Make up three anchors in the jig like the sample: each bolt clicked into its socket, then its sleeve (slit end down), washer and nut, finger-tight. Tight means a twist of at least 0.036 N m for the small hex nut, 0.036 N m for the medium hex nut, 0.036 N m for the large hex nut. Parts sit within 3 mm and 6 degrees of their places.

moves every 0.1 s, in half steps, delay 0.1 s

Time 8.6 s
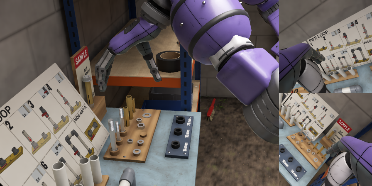C527 R549572494500600500400500493096t515488623i521606624m504606625r487607622e620563539 L493563405500600500600500508096t515512623i521394624m504394625r487393622e553554354

hold
B500501500
B501505500
B503509500
B505514500
B506519500
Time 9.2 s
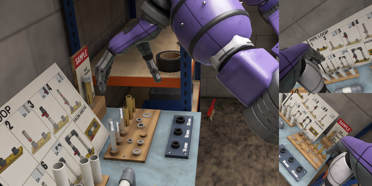C527 R549572492500600500400500493096t515488623i521606624m504606625r487607622e620563538 L493563404500600500600500508096t515512623i521394624m504394625r487393622e553554352

B507524501
B509527501
B510530501
B511533500
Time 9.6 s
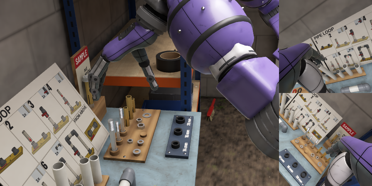C527 R547572483500600500400500492096t515488623i521606624m504606625r487607622e618563528 L490563394500600500600500508096t515512623i521394624m504394625r487393622e551554342

B511536500
B512538500
B512540501
B512540501
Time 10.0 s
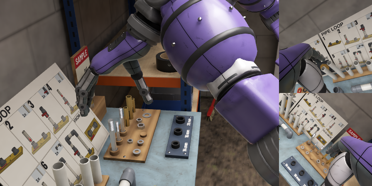C527 R543572468500600500400500492096t515488623i521606624m504606625r487607622e614563513 L487563379500600500600500508096t515512623i521394624m504394625r487393622e547554327

B512539501
B513539501
B512537501
B511535500
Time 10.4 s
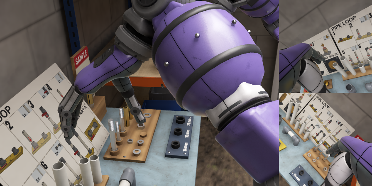C527 R539572451500600500400500492096t515488623i521606624m504606625r487607622e610563496 L483563362500600500600500508096t515512623i521394624m504394625r487393622e544554310

B510533500
B510531500
B509527501
B507523501
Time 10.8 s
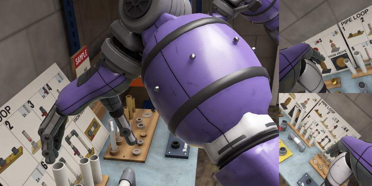C527 R536572436500600500400500492096t515488623i521606624m504606625r487607622e606563482 L480563347500600500600500508096t515512623i521394624m504394625r487393622e540554296

B506518500
B504514500
B503509500
hold
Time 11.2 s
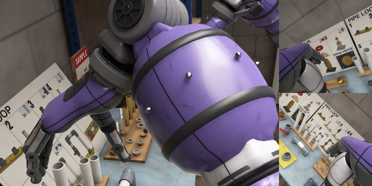C527 R534572428500600500400500492096t515488623i521606624m504606625r487607622e604563474 L478563339500600500600500508096t515512623i521394624m504394625r487393622e538554288

hold
hold
hold
hold
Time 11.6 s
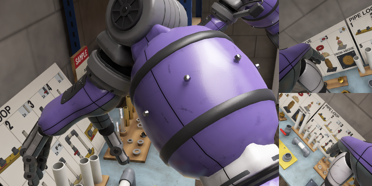C527 R533572427500600500400500492096t515488623i521606624m504606625r487607622e604563473 L477563338500600500600500508096t515512623i521394624m504394625r487393622e538554287

hold
R500494500 L500494500
R501482502e494490501 L503480501e508472498
R503466501e492478502 L503464501e514450497
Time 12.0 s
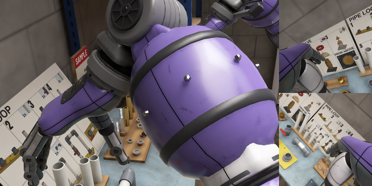C527 R533572427500600500400500492096t515488623i521606624m504606625r487607622e604563473 L477563338500600500600500508096t515512623i521394624m504394625r487393622e538554287

R502454499e498460501 L502450499501500502500e515440499
R502446499501500502500e507446496 L500446500e514440504
R500450500e508448498 L502448499e512446505
R500456500e504456500 L500456500e509452504
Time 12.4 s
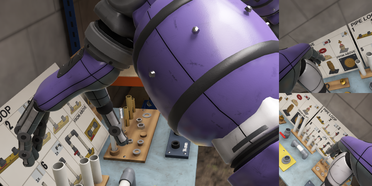C527 R534563427499600500400499492096t515488623i521606624m504606625r487607622e604555473 L478553338499600500600501508096t515512623i521394624m504394625r487393622e541543287

R500458500e503456501 L500460500e508452502
R500456500e504454500 L500456500e511450503
R500458500e504456500 L500458500e509452504
R500456500e506452499 L501456502e509452504
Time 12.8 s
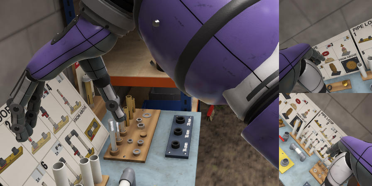C527 R534553427499600500400499492096t515488623i521606624m504606625r487607622e605545473 L478544338500600500600500508096t515512623i521394624m504394625r487393622e543533288

R500456500e504452500 L500456500e509452504
R500458500e504454500 L500458500e511452503
R500462500e504456500 L500462500e511454503
R498466501e505458502 L498468501e508456502
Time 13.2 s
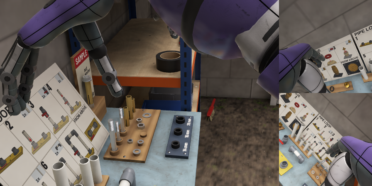C527 R534544427499600500400499492096t515488623i521606624m504606625r487607622e606535472 L478535338499600500600500508096t515512623i521394624m504394625r487393622e545523289

R497476499e500466504 L497478499e506462499
R497492499499500498500e497484504 L495494498e503480496
R497502499e498496501 L496504497499500498500
Re497502499
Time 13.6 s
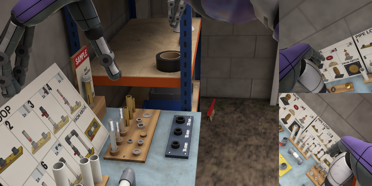C527 R533539427499600500400500492096t515488623i521606624m504606625r487607622e606528473 L478530338499600500600501508096t515512623i521394624m504394625r487393622e547515288

L503496501500500500500
hold
L500498500
Ri499500500m500495500r500499500
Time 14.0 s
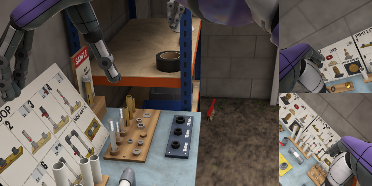C527 R533540427500600500400500492096t515488623i521606624m504606625r487607622e606529473 L478531338500600500600500508096t515512623i521394624m504394625r487393622e547516289

Ri497500500m500471496r500482501
Ri495500500m501447477r501452490
Ri495500500m502448460r502438461
Rm502469456r502456449
